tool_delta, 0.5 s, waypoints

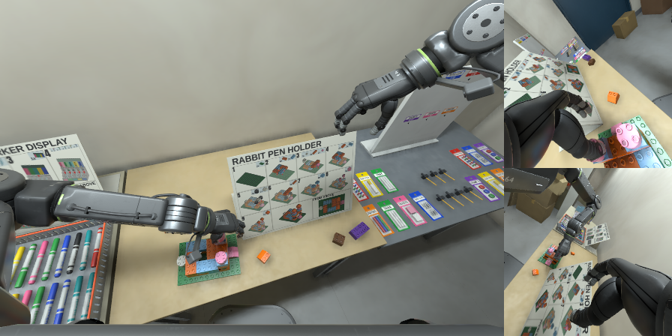R 218 278 320, 0 100 0, -100 0 6, 51, tips 13 8 105, 20 71 105, 6 71 105, -8 34 55, -18 33 50. L -69 572 202, -7 100 -3, -92 -8 -38, 52, tips 13 -7 104, 20 -71 105, 5 -71 105, -8 -34 55, -18 -32 50. Base. Head 0 52. Camera 700, 0 79 62, 100 0 0

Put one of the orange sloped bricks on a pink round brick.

R500499500500500500501t500500500i501501500m500500500r500500500l501500499 L557402559509502447501t500500500i500499500m500500500r500500500l501500499 B500500500 E501501
